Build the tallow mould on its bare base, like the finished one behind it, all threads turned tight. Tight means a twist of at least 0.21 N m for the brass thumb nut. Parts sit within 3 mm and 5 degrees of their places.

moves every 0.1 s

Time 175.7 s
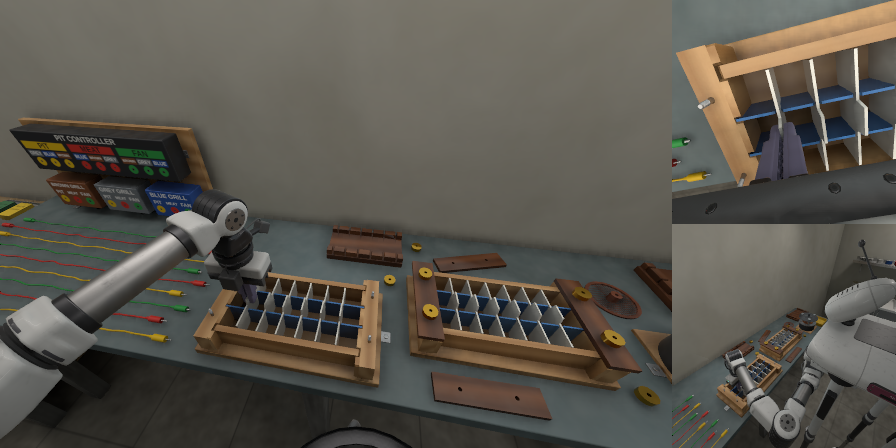C539 R453619335500600500599500484002e413569255

hold
hold
R500501500500500500516
hold
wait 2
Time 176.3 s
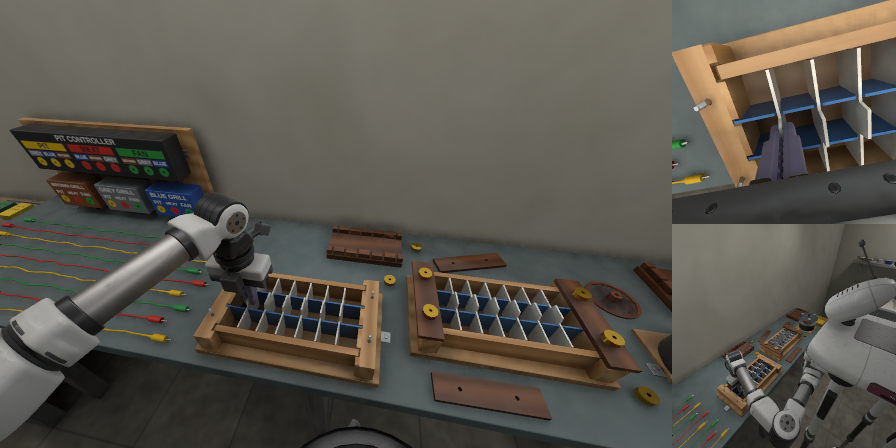C539 R453621335500600500599500484008e413569255

hold
hold
hold
hold
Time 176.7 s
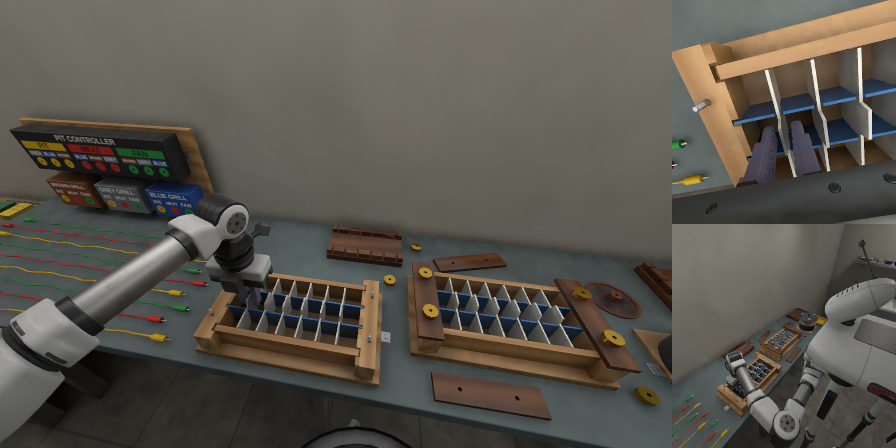C539 R453621335500600500599500484018e413569255

hold
hold
hold
R500490500
